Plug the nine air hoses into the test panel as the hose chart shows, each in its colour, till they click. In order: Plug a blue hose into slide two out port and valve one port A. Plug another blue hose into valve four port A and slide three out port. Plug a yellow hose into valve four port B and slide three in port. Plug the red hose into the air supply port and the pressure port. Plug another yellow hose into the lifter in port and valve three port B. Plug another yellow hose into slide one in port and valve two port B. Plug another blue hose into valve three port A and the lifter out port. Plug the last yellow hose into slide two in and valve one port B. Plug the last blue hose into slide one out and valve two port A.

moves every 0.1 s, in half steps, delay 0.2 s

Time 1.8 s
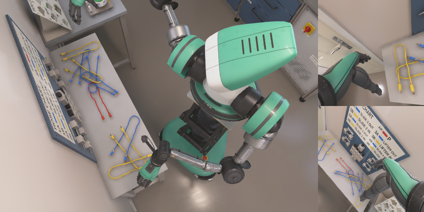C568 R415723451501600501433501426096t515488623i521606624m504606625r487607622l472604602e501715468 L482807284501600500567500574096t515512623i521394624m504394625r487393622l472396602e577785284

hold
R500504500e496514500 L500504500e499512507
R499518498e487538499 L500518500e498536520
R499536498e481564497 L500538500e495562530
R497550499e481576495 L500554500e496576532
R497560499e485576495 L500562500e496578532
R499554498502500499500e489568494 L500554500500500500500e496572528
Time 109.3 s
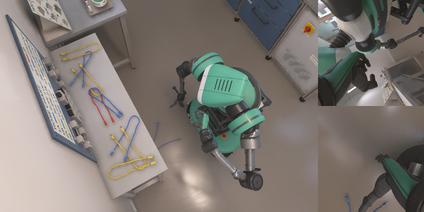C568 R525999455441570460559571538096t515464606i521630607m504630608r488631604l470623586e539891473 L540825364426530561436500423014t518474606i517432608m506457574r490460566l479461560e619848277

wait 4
R502500499
hold
hold
hold
R500498500500502500500
R502498499501514502500
R502500499499536503500
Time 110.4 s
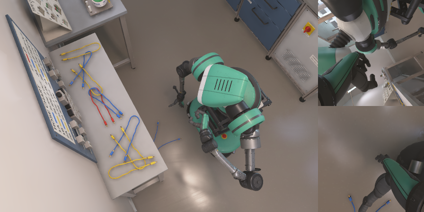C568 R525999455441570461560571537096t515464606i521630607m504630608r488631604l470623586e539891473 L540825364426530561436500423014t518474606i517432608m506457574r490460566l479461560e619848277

R508500499497562503500e512506497
R512498504495584504500e512506497
R519496505496596506500e514508498
R524496505496594506500e517508499
R523496503497578503500e514506498
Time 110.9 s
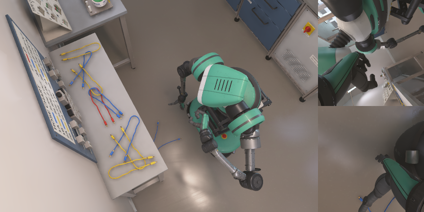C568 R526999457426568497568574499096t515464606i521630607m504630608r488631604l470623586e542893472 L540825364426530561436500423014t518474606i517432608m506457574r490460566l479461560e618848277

R517496504497550503500e510502498
R508498503499522503500e506502498
hold
R500500500
R499498498500500500500
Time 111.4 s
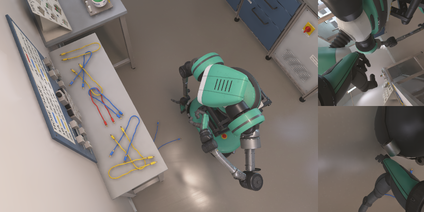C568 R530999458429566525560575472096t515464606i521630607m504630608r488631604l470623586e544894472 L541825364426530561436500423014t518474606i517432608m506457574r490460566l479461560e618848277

hold
R500500500 B500500502
B501501510
B502502523
B503503537
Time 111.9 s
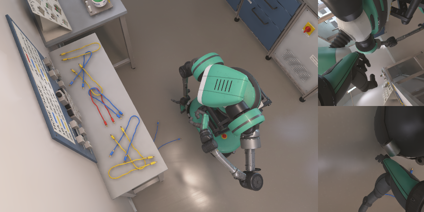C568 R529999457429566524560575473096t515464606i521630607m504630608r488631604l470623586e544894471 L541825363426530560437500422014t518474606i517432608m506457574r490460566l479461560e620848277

B504503549
B505504560
B506505569
B507506576
B507506581
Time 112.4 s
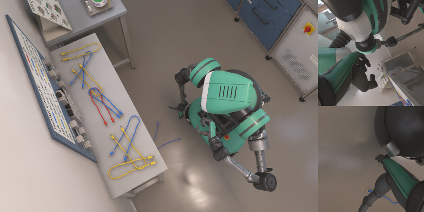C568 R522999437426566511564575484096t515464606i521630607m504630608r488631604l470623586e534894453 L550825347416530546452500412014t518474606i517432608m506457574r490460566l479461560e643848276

B507506583
B507506582
B507505579
B507505574
B506505567
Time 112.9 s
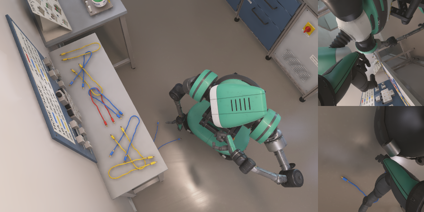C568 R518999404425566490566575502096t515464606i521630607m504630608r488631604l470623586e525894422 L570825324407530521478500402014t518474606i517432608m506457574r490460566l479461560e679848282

B505504557
B504503546
B503502533
B502502519
hold
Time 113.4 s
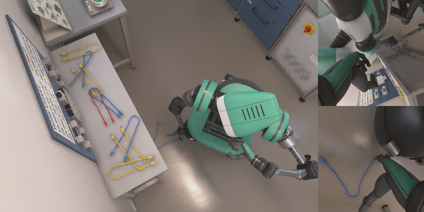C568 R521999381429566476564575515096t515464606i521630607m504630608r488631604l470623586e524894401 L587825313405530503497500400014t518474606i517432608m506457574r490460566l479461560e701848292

hold
hold
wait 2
B501499500
B505496500
B509493500
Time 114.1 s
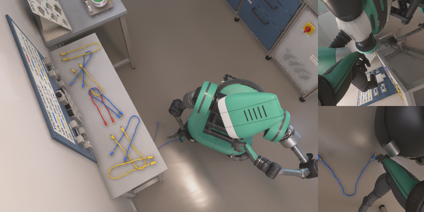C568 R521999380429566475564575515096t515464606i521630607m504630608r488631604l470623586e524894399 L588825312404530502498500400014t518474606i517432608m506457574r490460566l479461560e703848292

B508494500
hold
hold
hold
hold
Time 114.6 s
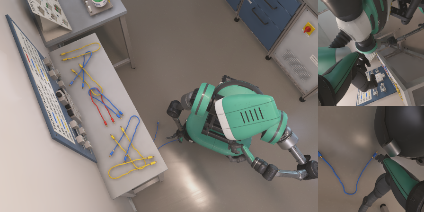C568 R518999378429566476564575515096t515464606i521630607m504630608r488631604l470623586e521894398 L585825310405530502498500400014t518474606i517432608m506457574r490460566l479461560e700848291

hold
R500502500
R501508502500498500500
R502520504498496501500
R503528507498494501500
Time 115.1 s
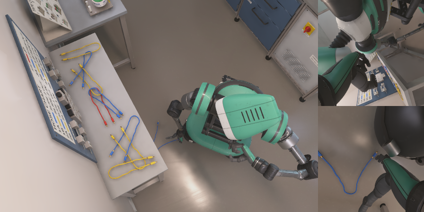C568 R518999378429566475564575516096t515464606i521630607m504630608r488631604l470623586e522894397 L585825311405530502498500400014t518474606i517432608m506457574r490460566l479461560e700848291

R505530511500494500500
R507526512503494501500
R506516508
R504506505500498500500
hold
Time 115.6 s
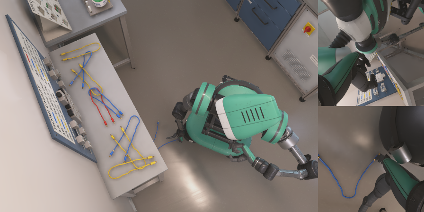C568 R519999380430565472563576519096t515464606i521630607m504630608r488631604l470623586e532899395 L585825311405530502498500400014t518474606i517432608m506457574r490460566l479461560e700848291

R500500500
hold
hold
hold
hold
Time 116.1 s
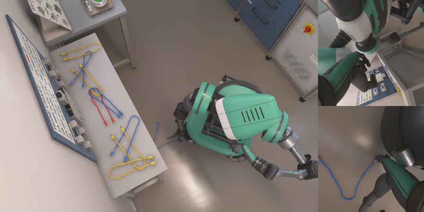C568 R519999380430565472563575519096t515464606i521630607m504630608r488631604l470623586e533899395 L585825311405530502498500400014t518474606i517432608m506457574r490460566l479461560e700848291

R500502500
R501502497
R502504499
R500504500
R500504500
R500504500
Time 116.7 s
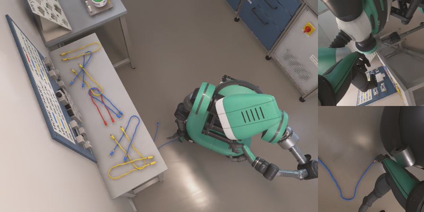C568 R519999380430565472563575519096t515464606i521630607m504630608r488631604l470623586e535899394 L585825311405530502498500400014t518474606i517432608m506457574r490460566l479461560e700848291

hold
hold
hold
hold
hold
R499500498
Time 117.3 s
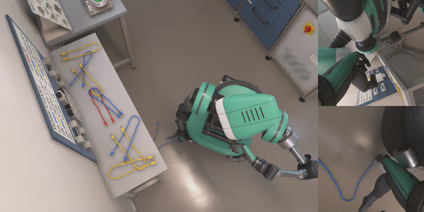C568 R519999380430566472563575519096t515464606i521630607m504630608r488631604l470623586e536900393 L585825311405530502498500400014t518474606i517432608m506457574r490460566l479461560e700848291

Ri500500501
hold
hold
hold
R499500498
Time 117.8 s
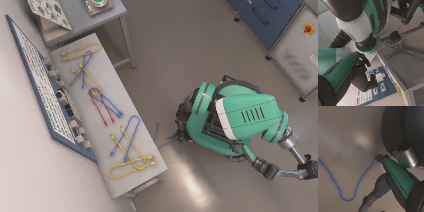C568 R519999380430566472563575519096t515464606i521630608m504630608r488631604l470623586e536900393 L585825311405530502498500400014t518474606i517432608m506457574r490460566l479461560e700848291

Ri499500499
hold
Rm501501500
hold
hold
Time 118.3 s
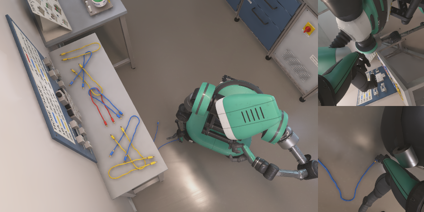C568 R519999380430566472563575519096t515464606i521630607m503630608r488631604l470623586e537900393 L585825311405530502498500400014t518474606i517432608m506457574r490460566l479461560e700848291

hold
Rm501501500
R500502500
R500504500
R501504502m502501500
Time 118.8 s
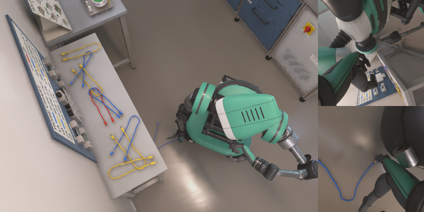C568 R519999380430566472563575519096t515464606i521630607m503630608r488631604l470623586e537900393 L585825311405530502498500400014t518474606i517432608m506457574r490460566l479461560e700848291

Ri498500500
Rm503501500
hold
R500500500i497500500m504501500
hold
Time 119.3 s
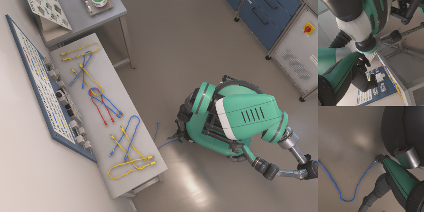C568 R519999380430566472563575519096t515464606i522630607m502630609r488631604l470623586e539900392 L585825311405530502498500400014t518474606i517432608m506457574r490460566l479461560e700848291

Rm505502499
R499502498i496500500
R499504498
R499504498m506503499e537506480
R500502500i495501499e537506480
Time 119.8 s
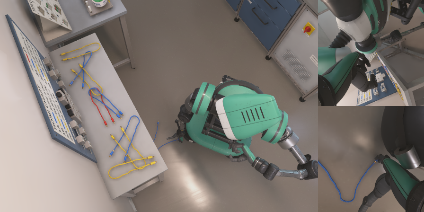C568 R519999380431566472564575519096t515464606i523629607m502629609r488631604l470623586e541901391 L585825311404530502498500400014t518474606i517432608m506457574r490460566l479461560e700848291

R501500502i494501499e527504487
Rm507505498
R499500503i493501499m508505498
hold
Ri492501499
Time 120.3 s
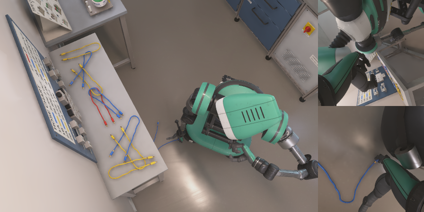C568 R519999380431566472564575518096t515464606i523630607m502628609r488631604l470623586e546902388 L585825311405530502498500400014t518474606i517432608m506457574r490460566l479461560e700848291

Ri492501498m509506497
R501498502m510507497
Ri491501498
R503496501498500505500m511507497e481496517
R503492501m511508497e460494529
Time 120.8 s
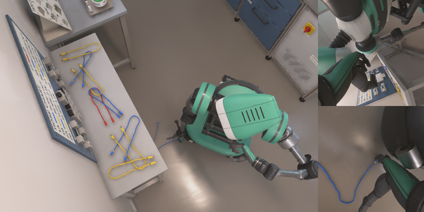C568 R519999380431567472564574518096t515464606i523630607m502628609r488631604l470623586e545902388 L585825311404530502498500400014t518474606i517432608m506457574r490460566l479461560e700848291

R502486499i490500499e450490536
R501482497i489499500m511506497
R499478498i488496501m512503497
R500480500
R500486500502498499500i488494502m512501498e477490518
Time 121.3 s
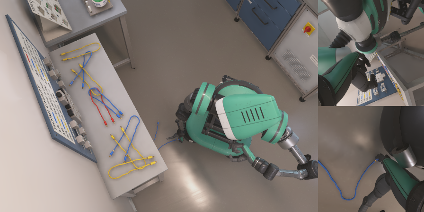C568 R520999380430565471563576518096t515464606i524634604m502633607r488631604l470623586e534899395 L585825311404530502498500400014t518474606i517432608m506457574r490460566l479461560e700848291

Ri487494503e492496512
R500498500i487493503m513501498
hold
Ri486492503m513501499
hold
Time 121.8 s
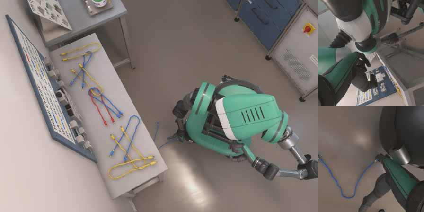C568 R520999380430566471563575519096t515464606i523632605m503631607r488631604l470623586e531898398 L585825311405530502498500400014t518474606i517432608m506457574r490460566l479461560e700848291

Ri485492504m514502499
hold
hold
Ri484493502m515503497
Ri484492502
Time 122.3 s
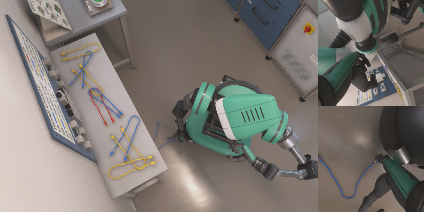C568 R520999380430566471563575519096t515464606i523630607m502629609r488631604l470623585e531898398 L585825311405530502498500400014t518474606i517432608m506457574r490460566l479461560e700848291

R497496497
R493490494i483493502m516504497
R487484490m516505497
R483478490501500497500
R481470486i482492502m517505497
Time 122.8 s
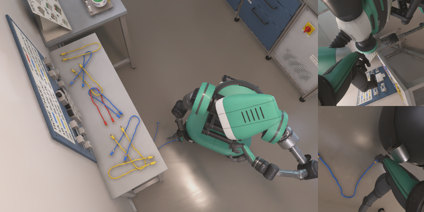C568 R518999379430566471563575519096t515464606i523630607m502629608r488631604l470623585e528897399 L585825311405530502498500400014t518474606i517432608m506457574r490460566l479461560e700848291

R479464485501500497500
R478458483500500496500i481491502
R473452483502500495500m518505496
R476448484502500495500
R475444482502500495500i480491502m519505496
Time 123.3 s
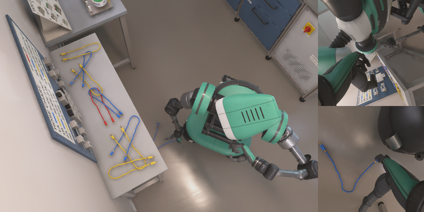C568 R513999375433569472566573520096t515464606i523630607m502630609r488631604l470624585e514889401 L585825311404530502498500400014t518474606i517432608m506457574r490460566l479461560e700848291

R475444482502500495500
R473444481502500495500
R476446484i479490501m519505495
R479448485500500496500m520505495
R481454486500500496500
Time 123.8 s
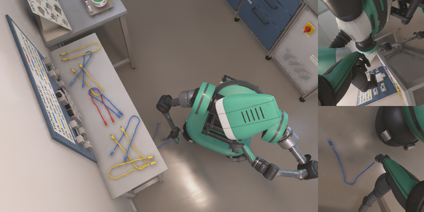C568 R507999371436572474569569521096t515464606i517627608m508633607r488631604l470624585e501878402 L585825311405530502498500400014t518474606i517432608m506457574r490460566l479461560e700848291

R481460486500500496500i500504499m503496502
R485468491501500497500i508508498m491494505
R491474493i510508497m490494505
R494482496502500499500
R494488496m497495503
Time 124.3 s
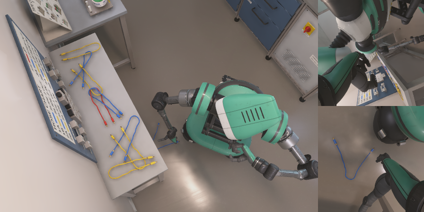C568 R504997368438574474571567522096t515464606i516624610m511635605r488631604l470624585e495870403 L585825311405530502498500400014t518474606i517432608m506457574r490460566l479461560e700848291

Ri501502499m497498501
hold
Ri501500500m497500500
hold
Rm499500500
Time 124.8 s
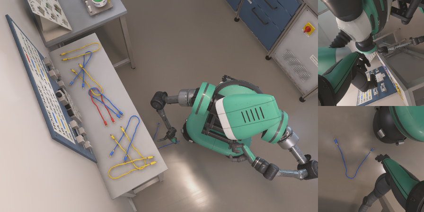C568 R503995368439575475571566522096t515464606i521629607m504631608r488631604l470624585e494869403 L585825311405530502498500400014t518474606i517432608m506457574r490460566l479461560e700848291

B502500500
B508498500
B516495500
B520493500
B516495500
B508498500
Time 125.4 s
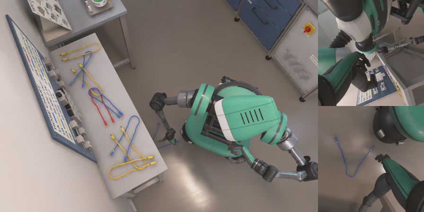C568 R499995363439575475572566522096t515464606i521629607m504631608r488631604l470624585e491869399 L580825305405530502498500400014t518474606i517432608m506457574r490460566l479461560e697848287

hold
hold
hold
hold
hold
